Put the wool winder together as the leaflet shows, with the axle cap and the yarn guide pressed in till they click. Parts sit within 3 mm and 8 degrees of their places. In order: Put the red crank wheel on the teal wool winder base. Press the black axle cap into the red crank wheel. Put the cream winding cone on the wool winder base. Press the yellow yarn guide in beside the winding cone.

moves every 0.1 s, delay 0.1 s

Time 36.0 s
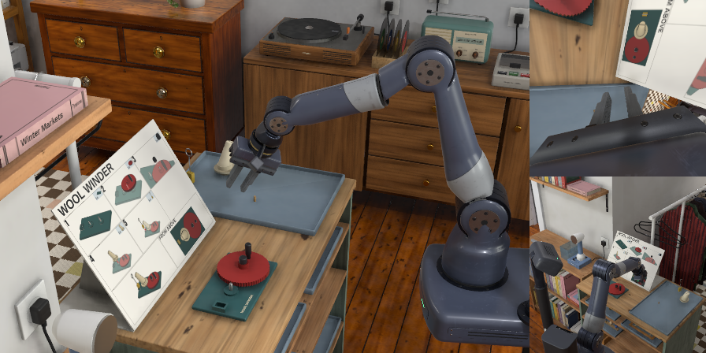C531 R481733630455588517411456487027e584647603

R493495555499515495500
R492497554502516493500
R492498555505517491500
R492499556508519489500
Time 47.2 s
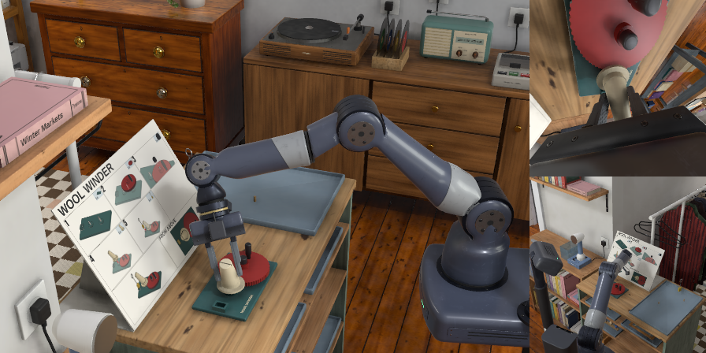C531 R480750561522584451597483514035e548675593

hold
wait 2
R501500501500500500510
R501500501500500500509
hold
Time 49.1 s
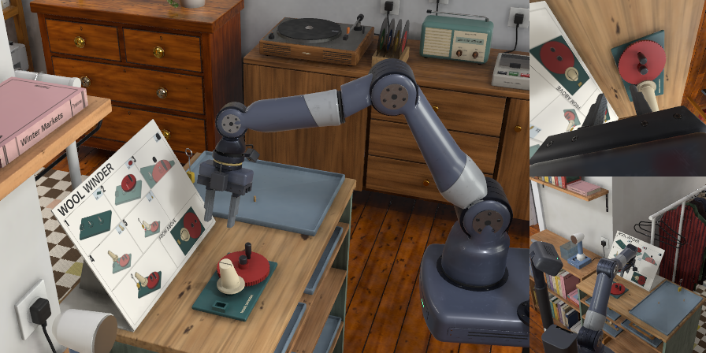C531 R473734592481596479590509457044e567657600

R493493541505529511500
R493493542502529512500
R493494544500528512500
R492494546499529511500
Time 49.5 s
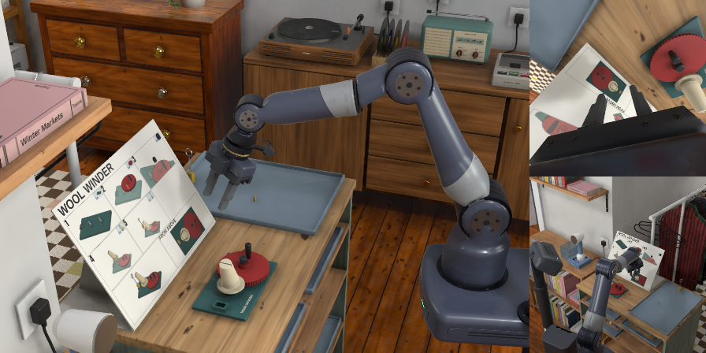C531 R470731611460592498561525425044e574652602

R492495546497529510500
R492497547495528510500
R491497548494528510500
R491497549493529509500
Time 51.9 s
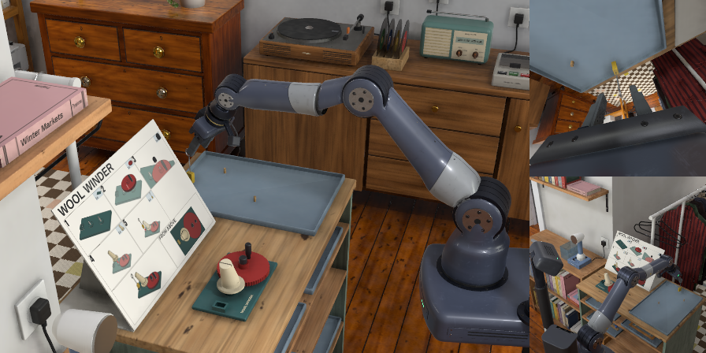C531 R455736678457584533440501420044e557671624

hold
R498508502500500500485
R495519504
R492529506
R491533507499500501500
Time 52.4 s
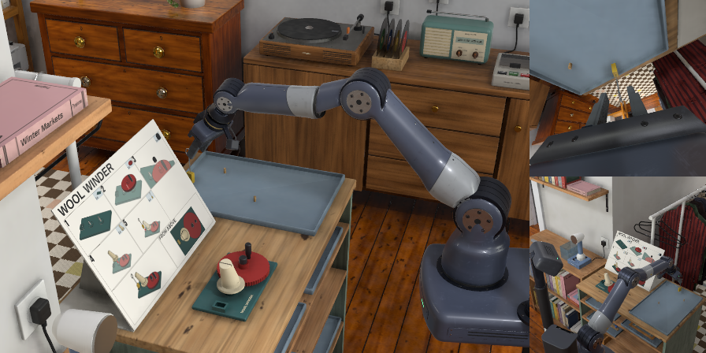C531 R453742679457584533440501420029e554676626

R491533507
R492528506500500500500
R494519504
R497514503
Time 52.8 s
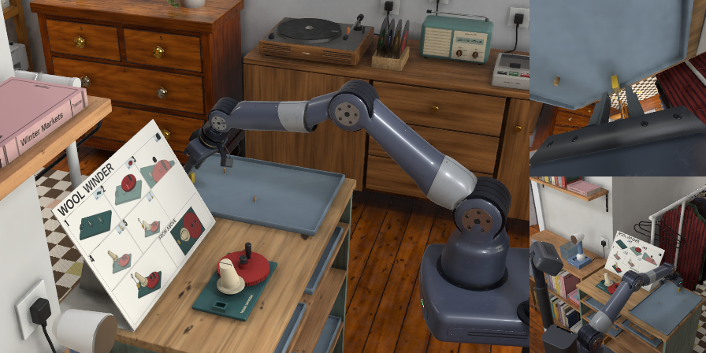C531 R450754682457584533440500420029e550683629

R499507501
R500501500
hold
hold
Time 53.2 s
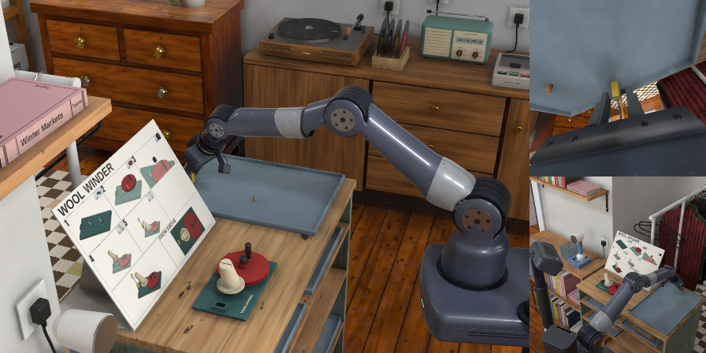C531 R448758683457584533440500420029e548685629

hold
R501499500500500500471
hold
hold
hold
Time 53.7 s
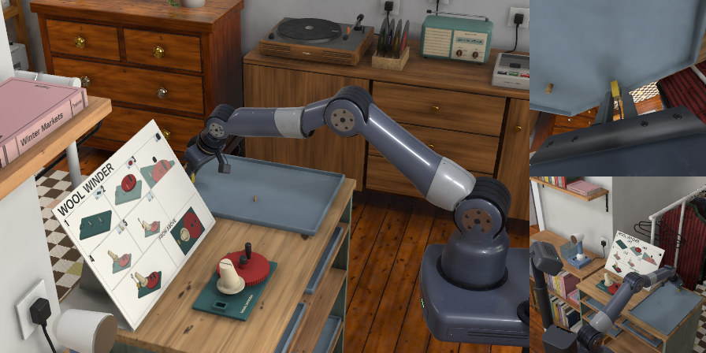C531 R448758683457584533440500420013e548685629

hold
hold
R501495499
R502487498
R507481492
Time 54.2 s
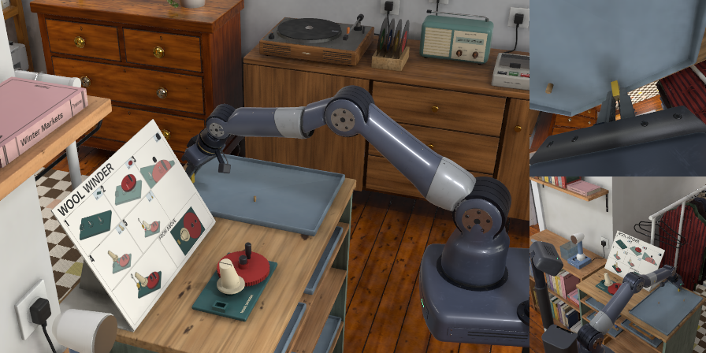C531 R448758683457584533440500420011e548685629

R516480483
R524481474
R529483466
R531485461500499500500
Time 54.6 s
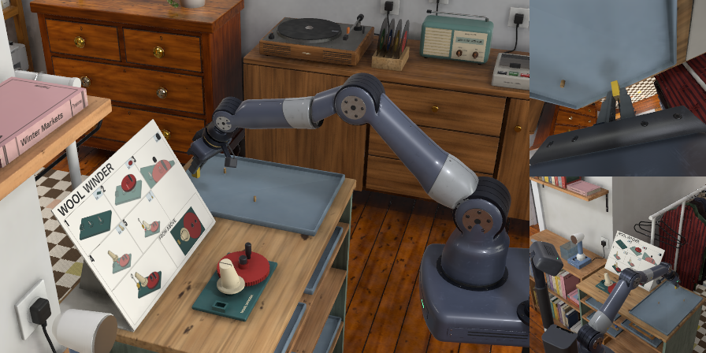C531 R454750676456584533440500420011e555674624

R531487459500498500500
R530488458499497499500
R529489457499497499500
R528489455500496500500
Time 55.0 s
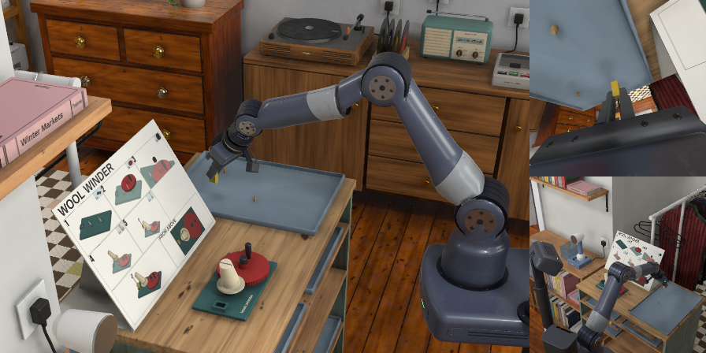C531 R469743656455584531443500418011e570656612

R526490454500495500500
R525491454500496499500
R524491454500496499500
R522492453499495500500
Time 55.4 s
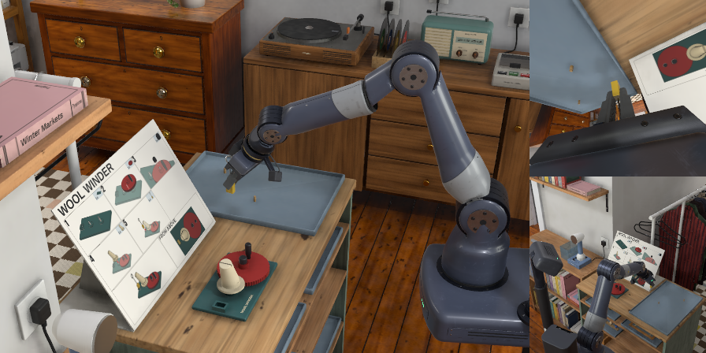C531 R478739638453584529447500415011e579650605

R520492451499495500500
R519493451499496500500
R517494451500496500500
R514494450500495500500
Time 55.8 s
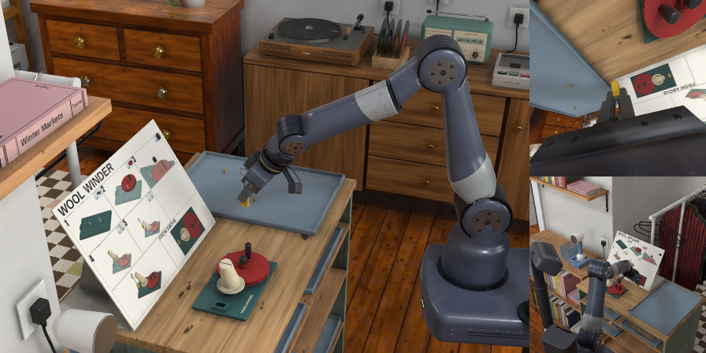C531 R488736614451584525454500411011e591644596

R512495449499495499500
R510496448499495499500
R507497449500496500500
R504498447500496500500
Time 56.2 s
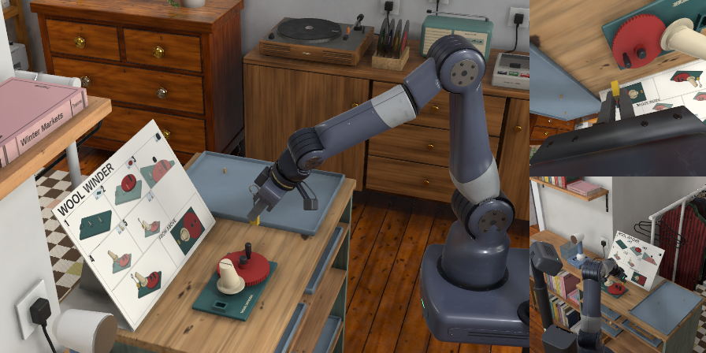C531 R492734594450584522460500409011e595643592

R501499447499496500500
R497502449499497500500
R492504450499498500500
R486507451
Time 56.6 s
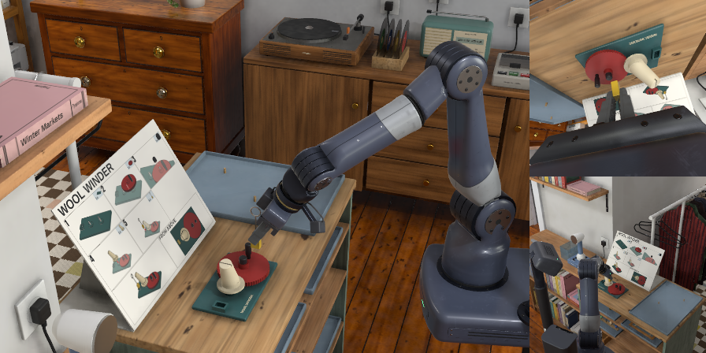C531 R492734567449584519465500406011e590645583

R481511455500499500500
R477516462
R474521474
R475524488
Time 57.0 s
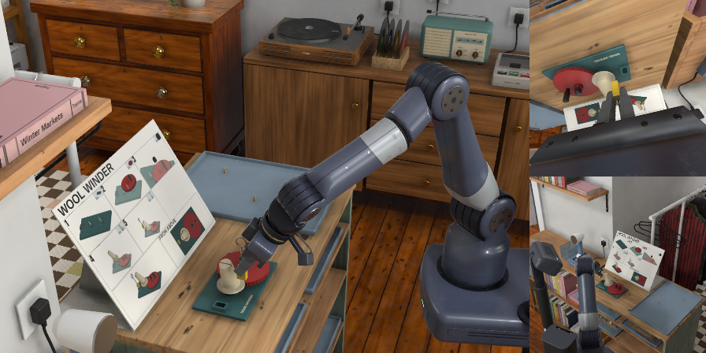C531 R484739550449584519465501406011e581651575

R480524501
R486520508
R492515510
R497509507
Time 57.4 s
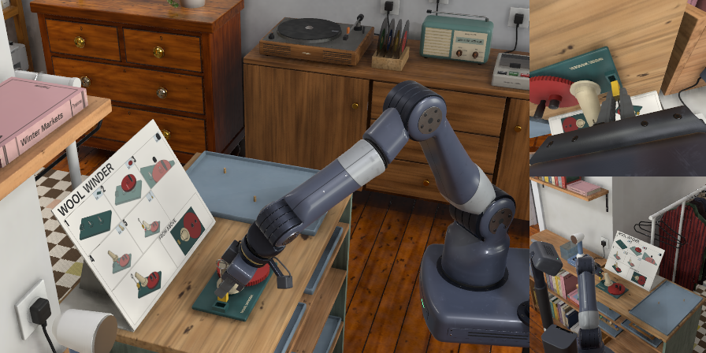C531 R475750548449584519465500406011e571658571

hold
R501499502
hold
hold
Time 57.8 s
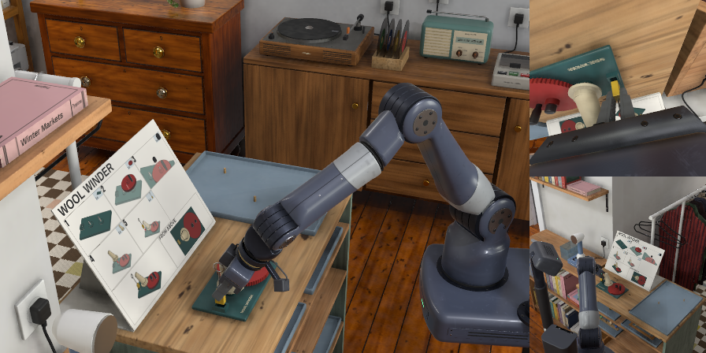C531 R474752550449584519466500406011e570659571

hold
hold
R500499502
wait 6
R501501501500501500500
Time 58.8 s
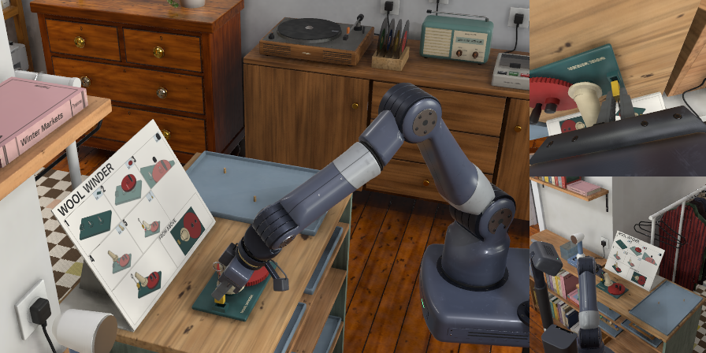C531 R474752550449584519466500406011e570659571

R501504501
R501504501500501500500
R501503501
R501502500
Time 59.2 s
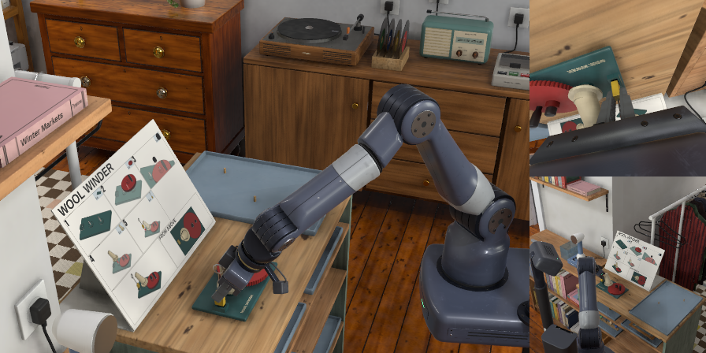C531 R474754551449584520464500407011e569659571

R501502501
R501503501
R501505501
R501504501
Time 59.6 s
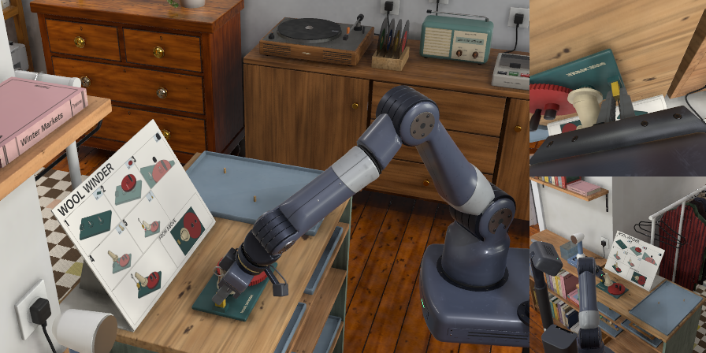C531 R474755550449584520464500407011e568660571

R501502501
R501501501
hold
hold
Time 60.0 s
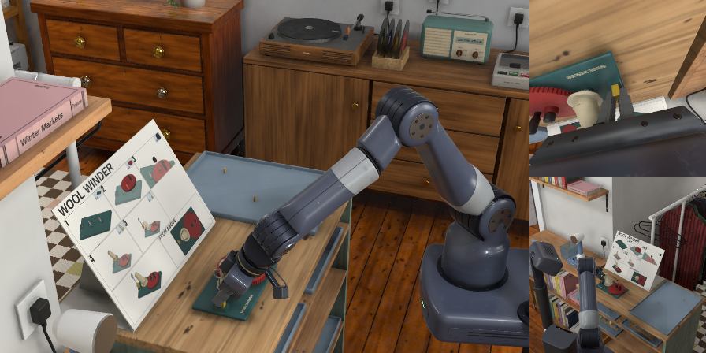C531 R474756550449584520464500407011e568660570

R501503501
R501506501
R501508501
R501509501
R501509501
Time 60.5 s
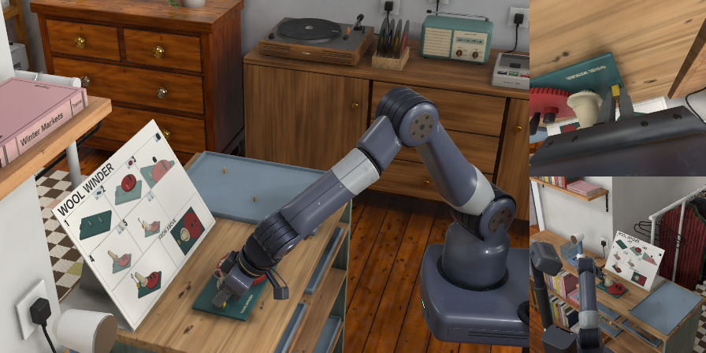C531 R474757550448583520464500407011e568660570

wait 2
R501504501
R501500501
R501498501
R501497501
hold
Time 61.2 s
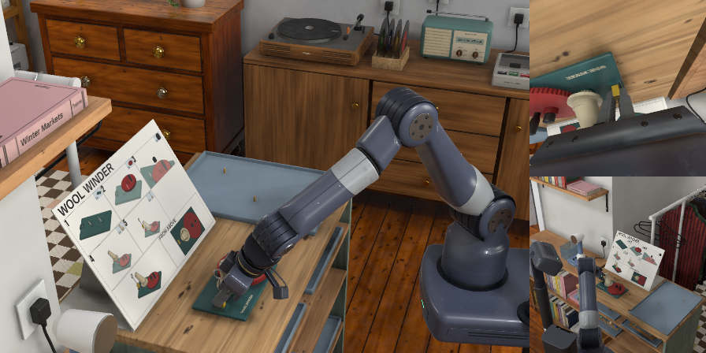C531 R474757550449584520464500407011e568661570

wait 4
R501497501500500500510
hold
hold
hold
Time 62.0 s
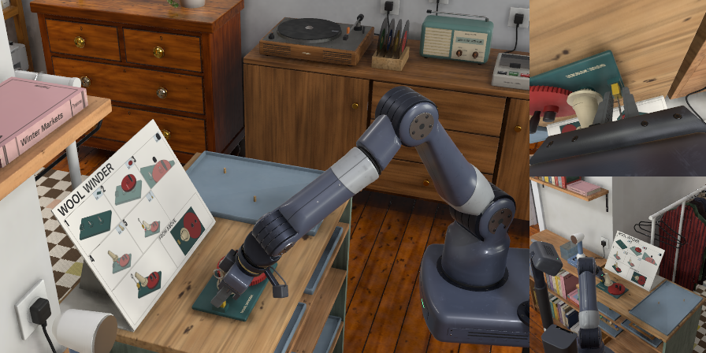C531 R474756550449584519464500407021e568660570

R503495500
R506487499
R511477499
R516470499
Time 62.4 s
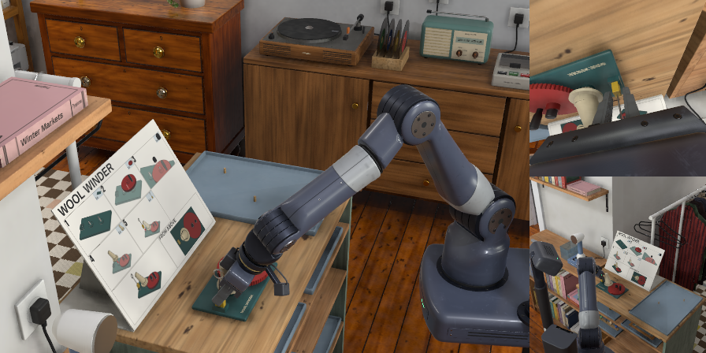C531 R475753550449584520464500407021e570659571

R524465501
R534465504
R541467508
R545471510
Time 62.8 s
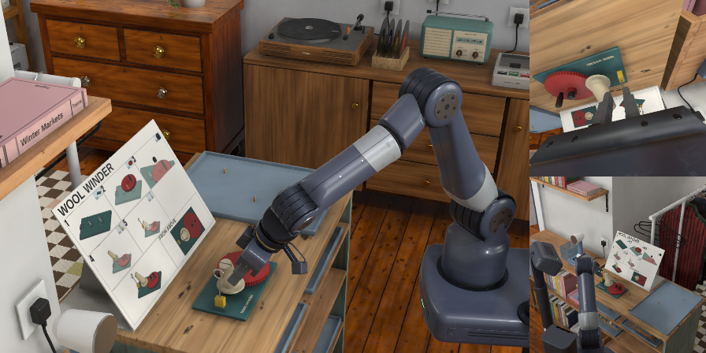C531 R485739550449584519464500407021e581651575

R539472508
R525472504
R513473500
R505475498
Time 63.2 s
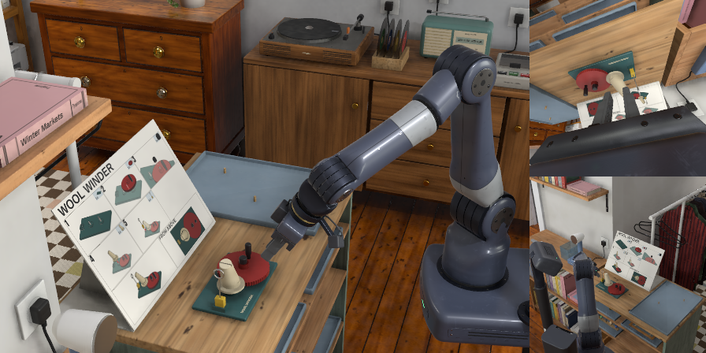C531 R500727553449584519464500407021e597643582

R502482498500500500500
hold
R500498500
hold
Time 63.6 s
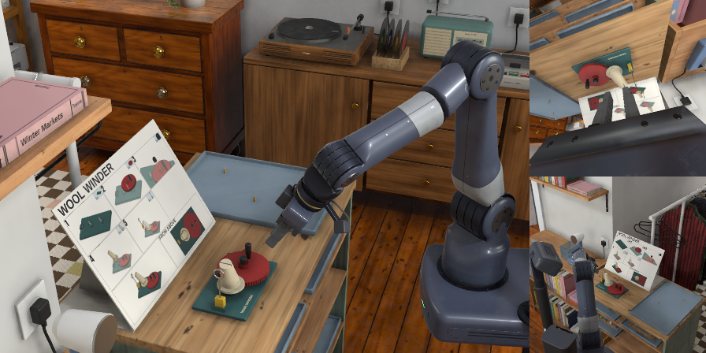C531 R502719551449584519464500407021e600642583

hold
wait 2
R500501502
hold
hold
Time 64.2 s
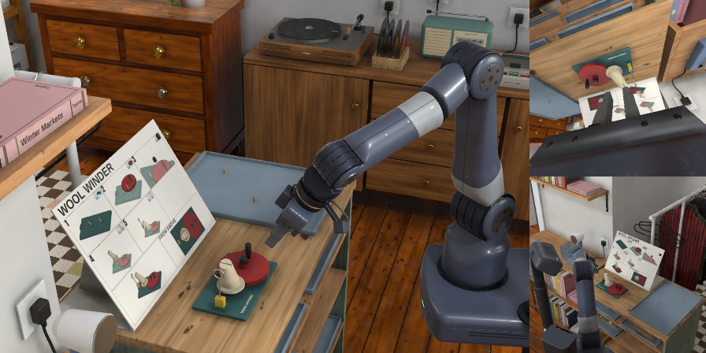C531 R502719552449584519464500407021e600642583

hold
hold
hold
hold
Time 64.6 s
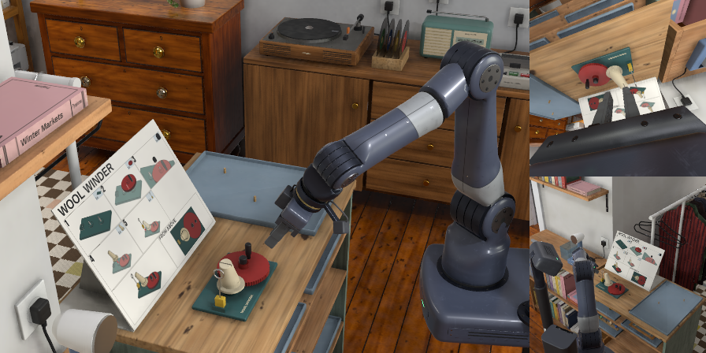C531 R502719552449584519464500407021e600642583

hold
hold
hold
hold
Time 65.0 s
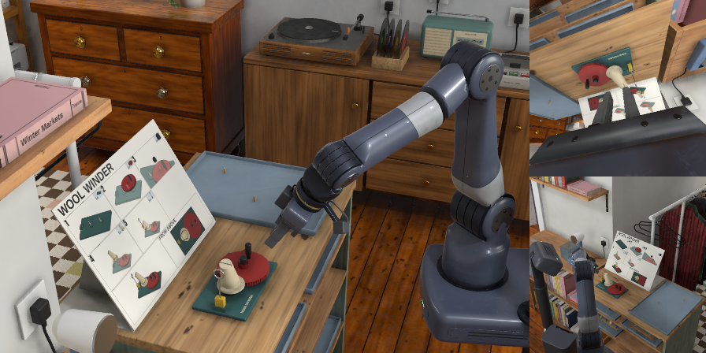C531 R502719552449584519464500407021e600642583

done
